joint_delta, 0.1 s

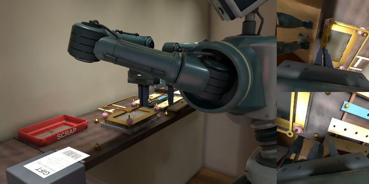R joints 94 31 -86 122 -84 93 -122, 337 -69 910, 0 0 -100, 55 -83 0, 32. L joints 111 37 -99 122 106 -84 -5, 348 103 938, 1 0 -100, 100 2 1, 5. Torso joints 302. Base. Camera -194 821 1191, 60 -76 -23, -79 -62 -2

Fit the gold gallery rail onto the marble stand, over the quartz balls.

L491499493501488507506495 B500500500
